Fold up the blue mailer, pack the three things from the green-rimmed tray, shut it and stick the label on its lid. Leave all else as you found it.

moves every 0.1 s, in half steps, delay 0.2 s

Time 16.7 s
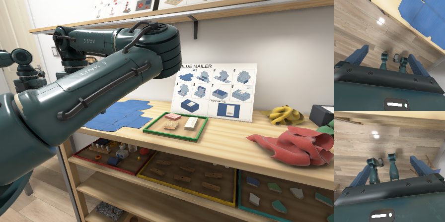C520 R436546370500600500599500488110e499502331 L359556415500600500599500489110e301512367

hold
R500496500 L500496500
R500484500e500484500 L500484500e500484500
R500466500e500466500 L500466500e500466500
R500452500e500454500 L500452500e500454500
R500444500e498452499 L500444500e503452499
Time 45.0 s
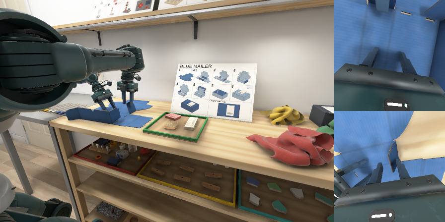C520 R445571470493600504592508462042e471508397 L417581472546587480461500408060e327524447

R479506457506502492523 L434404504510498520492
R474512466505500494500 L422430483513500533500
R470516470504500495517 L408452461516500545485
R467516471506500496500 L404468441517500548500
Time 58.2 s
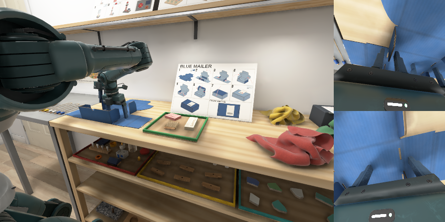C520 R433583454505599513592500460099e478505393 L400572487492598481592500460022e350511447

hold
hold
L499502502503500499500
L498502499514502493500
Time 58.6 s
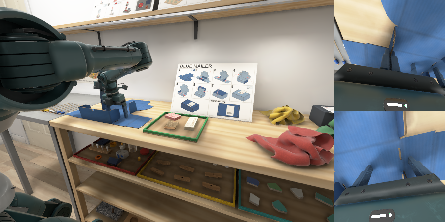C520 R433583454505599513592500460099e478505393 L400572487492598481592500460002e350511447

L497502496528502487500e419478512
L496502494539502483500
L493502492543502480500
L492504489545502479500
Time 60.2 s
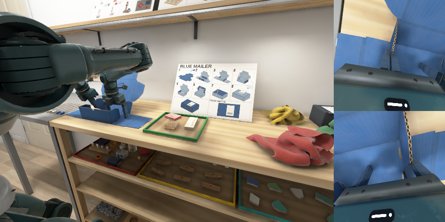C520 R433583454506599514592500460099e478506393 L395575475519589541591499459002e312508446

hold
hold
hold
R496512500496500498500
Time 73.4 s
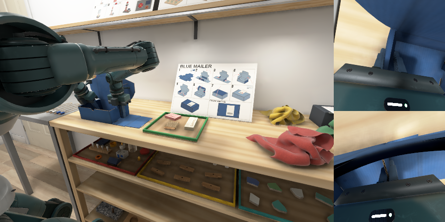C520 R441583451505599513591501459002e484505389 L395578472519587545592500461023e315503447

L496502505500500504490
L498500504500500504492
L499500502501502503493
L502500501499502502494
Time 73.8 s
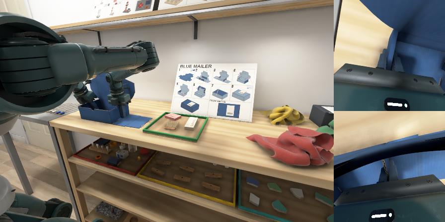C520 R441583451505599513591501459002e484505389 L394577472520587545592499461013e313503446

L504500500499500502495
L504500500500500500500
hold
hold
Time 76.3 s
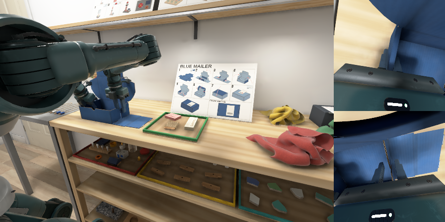C520 R440571448505599513592501461030e485500388 L394580473519588544592500460009e314504447

R569484466497500521480
R590506461496498527500 L496504503500500496500
R588508460496498527488e571522416
R583512460496498527500 L496504503500500496500
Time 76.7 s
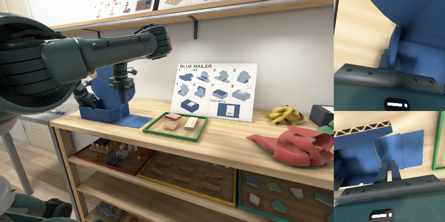C520 R450561442495599512592509461009e494495379 L394580473520588544592499460009e313504447

R582520462497500525500 L496504503
R578538466502500523500 L496504505500500496500
R571550472506500520500
R556558476505500518500 L494504504500500496500
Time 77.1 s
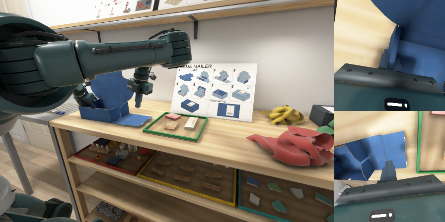C520 R469566433475596512588528462000e510503357 L393580473522588542592496460009e312504446

R541560484505500513500
R516562494e503524488 L496504503500500496500
R497558501501500503500e497514505 L496504503
R492536503e497512507
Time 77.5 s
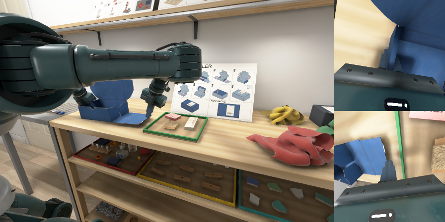C520 R478576429466593515585537463000e513510350 L393580473524588542592494461009e310505446

Re498508504 L496504503
L496504503
hold
hold
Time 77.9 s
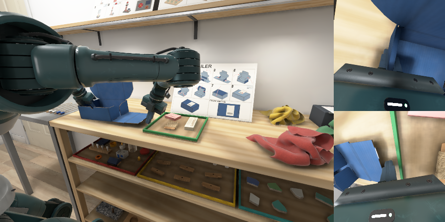C520 R477583429465593515585538463000e512512351 L393580473524588541592493461009e310504445

hold
hold
R500498500
hold
R498500499
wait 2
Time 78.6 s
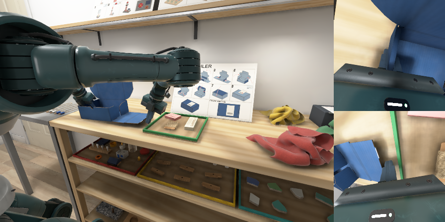C520 R477582429465593515585538463000e512512351 L393580473525588541592493461009e310505445

R491502505
R483498507500502500500
R482486509502502505500
R488470507506500512500
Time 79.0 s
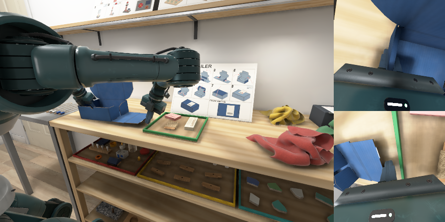C520 R476583430465593515585538463000e512512351 L393580473525588541592493461009e310505445

R487460505507500514500 L499504502502502501500
R481454507507500517500 L500504500503502504500
R477452511507500517500 L502504501505502504500
R474452512508500520514 L503504499505502504500
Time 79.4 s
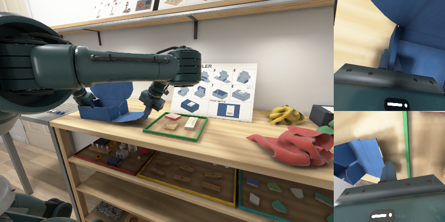C520 R473576431459589518581545464000e512512350 L392580473524588542592494461009e310505445

R474458512509500522500 L504504500505502504500
R475468510510500525527e503502488 L505504498505502504500
R472478511509500522500
R469480514508500520523
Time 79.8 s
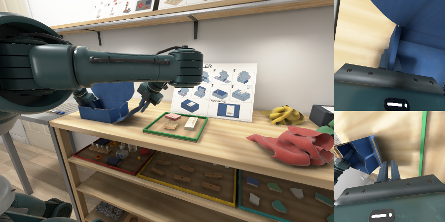C520 R468566433446581524574559467014e513512348 L393580473520588543592499460009e312504446

R464486516507500517500
R463492518507500514519
R461502517504500511500
R461510517502500505519
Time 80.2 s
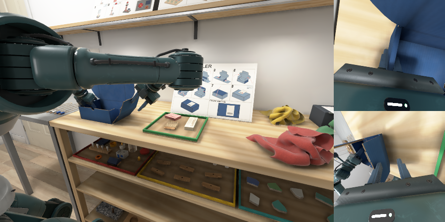C520 R462563436436571529565570471046e513514348 L393580473519588544592500460009e313504446

R464518516501500503500
R470522512 L502504501503500499500
R483516507
hold
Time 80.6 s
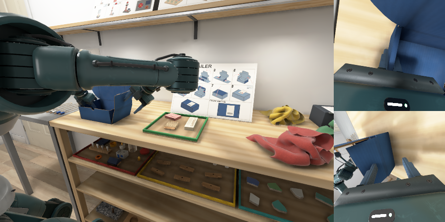C520 R454565439433568530562573473070e512516352 L393580473519588544591500460009e313504446

hold
hold
R473494509500502500503
R449488518498502499497
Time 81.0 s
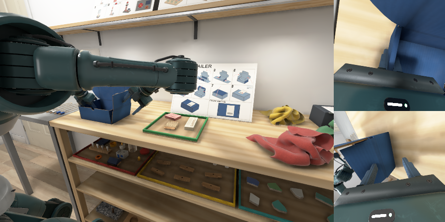C520 R453566440433568530562573473070e511517353 L393580473519588544591500459009e313504446

R446490521496502494496e484478543
R458498518496500489491
R466504515495500487500
R464504514493500486497 L499504502
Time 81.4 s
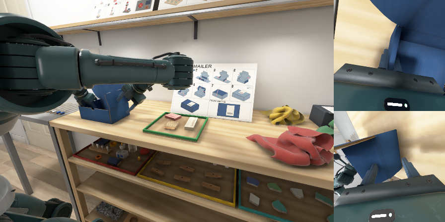C520 R444565443435570530564571470067e509515358 L393580473520588543591499459009e313504446

R461502517493500483500
R461504517491500476494
R473512509488502461500
R489522504485504444497
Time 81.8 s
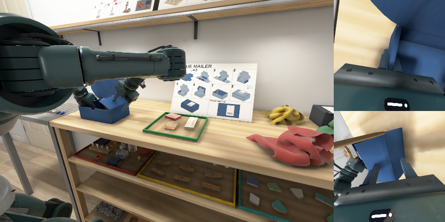C520 R437565447443578526571562467055e505510367 L393580473519588544591500460009e313504446

R502530505492506434500e432428567
R506538510500508436494e425438564
R513540515512508442500
R517544521522508449492
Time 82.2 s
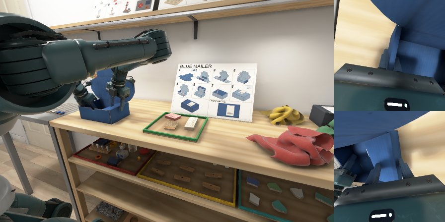C520 R435570448485596521589523460045e490495383 L393580473519588544592500460009e313504446

R522540524529506458500
R521536526531502468486
R520526514523500480500
R516516503515500492481
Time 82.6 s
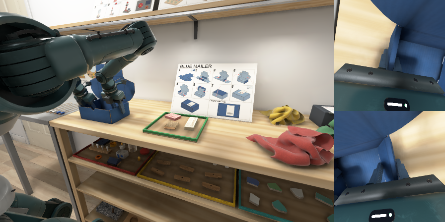C520 R438576452514592536591503459033e482491389 L393580473519588544592500460009e313504446

R519518498
R524518496500502496490
R521516497498502495490
R517514497496502494491
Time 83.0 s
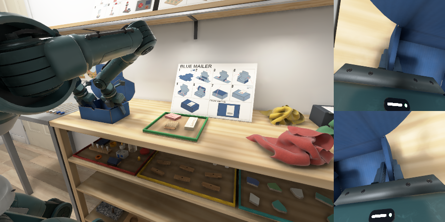C520 R440577452517587546591503460017e482491388 L393580473519588544592500461009e313504446

R514512498495504496492
R509508500495502496495
R506506501497502496495
R506506501498502499495e494498504
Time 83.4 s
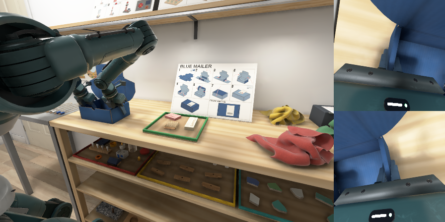C520 R441577452519587545591502459010e482491388 L393580473519588544592500461009e313504446

hold
hold
hold
hold
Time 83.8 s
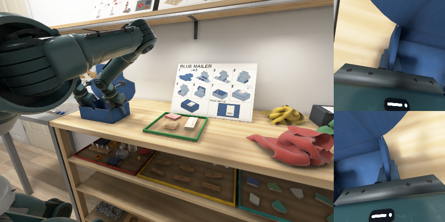C520 R441577452519587545592501460009e482490388 L393580473519588544592500461009e313504446

R506514501498504499508
R504524500
R504532497
R504540497498502499508
R503542495
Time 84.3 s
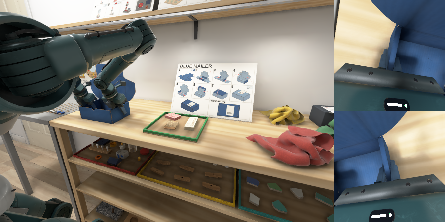C520 R441578452519587545591501459010e482491389 L393580473519588544592500461009e313504447

R503538495
R503536495498502499500
hold
hold
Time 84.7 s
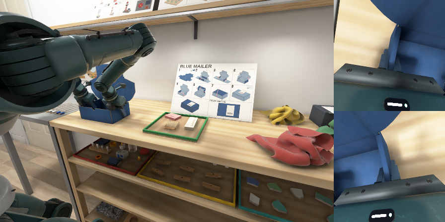C520 R441581452519588544591501459010e481493389 L393580473519588544592500461009e313504447

R505514504501500498512 L503498504503502499513
R505490509500498500517e499488497 L506490507503502499515
R500450500493498501500 L504474502497502501500
R495412482484500506506 L496462494492500503507
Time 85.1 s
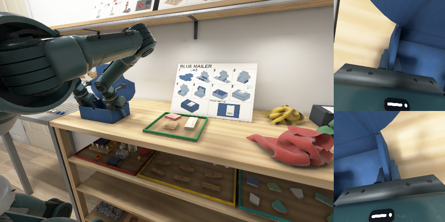C520 R441581451519588543591500459015e481493389 L393580473519588544592500461009e313504446

R495400464478500509500 L493452486491500505500
R505412456475500510500 L493452486488500506500
R537444447475498510500e545470448 L495454487488500506500e495468496
R568470437478496509500e562486434 L495456487489500504504e496470494
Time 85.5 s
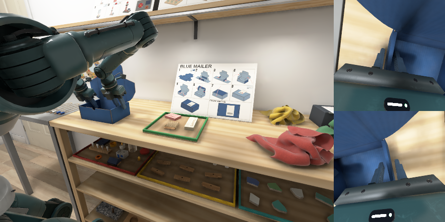C520 R441566448515593534592500460030e484484385 L393573472517590540592500460026e312500446

R589486434480496508500e571500425 L493456486488500506500
R595494441483496507505e567512425 L490460489487500505500
R597502455489496504500e557514427 L481468498487500498500
R602506467495498502508e549518430 L472476507488500492504
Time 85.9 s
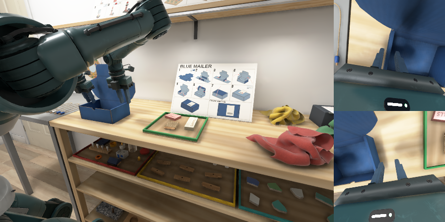C520 R453558436508598520592500462030e495481372 L392564469514594532592500460030e311494445

R604506477e540518435 L465482512488500488500
R608510483498498499505e535522441 L462486515486502487500
R610512484498498499500e528520445 L461488517486502487500
R610512484497498501505 L461488517486502487503
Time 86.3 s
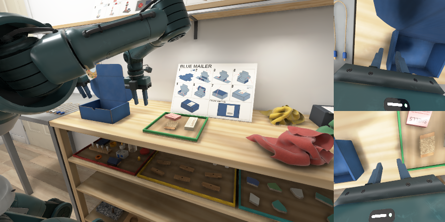C520 R474559428505599515593501464040e506484357 L386558469518595524591493460034e304494442

R610512484 L461490517486500487500
R609512485500498500505 L461488517487500485500
R609512485 L461488517489500486500
R610512484498498499504e509514477 L461486517488502488503
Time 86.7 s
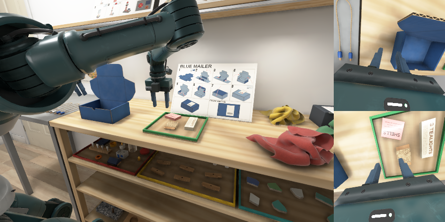C520 R497561424504599514594501465050e512489346 L378555473528595514589479460037e293497437

R607510485e505510485 L461486517486502487500
R602510486500498500500e504512491 L464488516486502487500
R564508491 L477494511
R524502496
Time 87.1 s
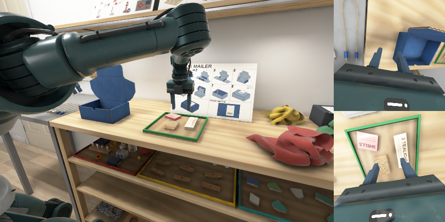C520 R521563421504599513594500466059e514493340 L370552477538593505586467462040e287499433

L498500499500500500500
hold
L500500500
R500508500
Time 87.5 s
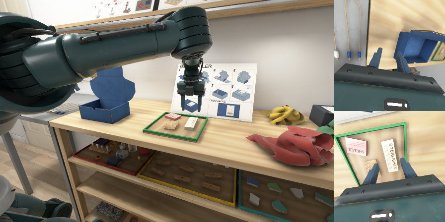C520 R529564419504599513594501467059e514494340 L367551478541591501585463462040e285500432

R500538500500502500500
R503568499500504500500
R503570499
R501552498
